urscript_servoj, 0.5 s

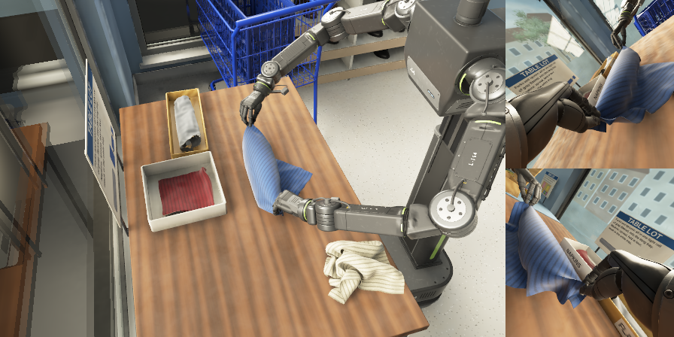R joints 45 52 -69 73 141 -23 -77, 592 -248 906, 26 35 -90, 71 57 43, 0, tips 13 30 106, 16 42 105, 2 40 106, -11 39 102, -23 40 91. L joints 47 47 -75 82 -54 17 111, 570 146 906, 26 -34 -90, -55 71 -43, 0, tips 13 -31 105, 21 -38 104, 5 -39 106, -11 -38 103, -24 -40 92. Torso joints 827. Base. Camera 770 876 1906, -11 -67 -74, -98 19 -3
servoj([0.7778, 0.9148, -1.1977, 1.2736, 2.4687, -0.3949, -1.3493]) # right
rq_move(255) # right
set_thumb([0.013, 0.030, 0.106]) # right
set_index([0.016, 0.042, 0.105]) # right
set_middle([0.002, 0.040, 0.106]) # right
set_ring([-0.011, 0.039, 0.102]) # right
set_little([-0.023, 0.040, 0.091]) # right
servoj([0.8282, 0.8269, -1.3016, 1.4265, -0.9431, 0.3047, 1.9410]) # left
rq_move(255) # left
set_thumb([0.013, -0.031, 0.105]) # left
set_index([0.021, -0.038, 0.104]) # left
set_middle([0.005, -0.039, 0.106]) # left
set_ring([-0.011, -0.038, 0.103]) # left
set_little([-0.024, -0.040, 0.092]) # left
set_torso([0.827])
set_base([0.000, 0.000, 0.0000])

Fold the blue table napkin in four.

servoj([0.7636, 0.7183, -1.1114, 0.9570, 2.4719, -0.5143, -1.4830]) # right
set_thumb([0.016, 0.056, 0.095]) # right
set_index([0.016, 0.028, 0.099]) # right
set_middle([0.004, 0.032, 0.102]) # right
set_little([-0.023, 0.039, 0.091]) # right
servoj([0.7556, 0.6520, -1.1574, 1.1320, -0.8735, 0.4370, 1.7241]) # left
set_thumb([0.015, -0.052, 0.096]) # left
set_index([0.016, -0.030, 0.100]) # left
set_middle([0.004, -0.032, 0.102]) # left
set_little([-0.023, -0.041, 0.092]) # left
set_base([0.000, 0.000, 0.0002])
